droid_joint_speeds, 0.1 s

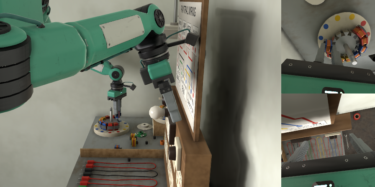R joints 70 54 -73 118 -118 86 -118, 574 -246 409, 35 0 -94, 0 -100 0, 110. L joints -18 59 -6 91 57 -67 -25, 365 582 87, 0 0 -100, -50 -87 0, 17. Torso joints 895. Base. Camera 502 -928 653, -1 96 -30, 100 1 1

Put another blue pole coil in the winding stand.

[0.00, 0.00, 0.00, 0.00, 0.00, 0.00, 0.00, 0.00, 0.01, -0.02, 0.00, -0.04, 0.03, 0.03, -0.05, 0.93, 0.000, 0.000, 0.000, 0.00]
